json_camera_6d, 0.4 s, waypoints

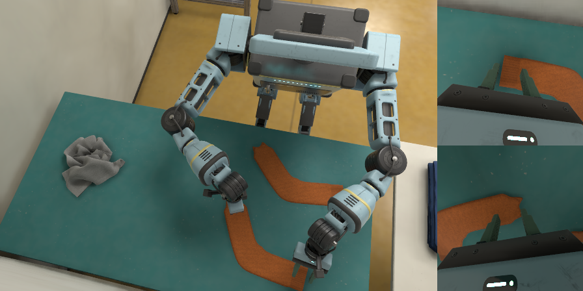R 53 209 1260, 4 41 91, -21 -89 41, 45. L 278 430 1150, -16 81 57, -93 -31 19, 45. Base. Camera 2106, -4 -42 -91
{"right": {"position": [0.053, 0.209, 1.260], "rotation": [-0.977, 0.210, -0.047, -0.211, -0.890, 0.405], "gripper": 0.045}, "left": {"position": [0.278, 0.430, 1.150], "rotation": [-0.332, 0.500, -0.800, -0.930, -0.314, 0.189], "gripper": 0.045}, "base": [0.000, 0.000, 0.000]}

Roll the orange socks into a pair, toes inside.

{"right": {"position": [0.056, 0.221, 1.297], "rotation": [-0.976, 0.212, -0.047, -0.212, -0.889, 0.406], "gripper": 0.045}, "left": {"position": [0.275, 0.448, 1.180], "rotation": [-0.330, 0.500, -0.800, -0.931, -0.313, 0.188], "gripper": 0.045}, "base": [0.000, 0.000, 0.000]}
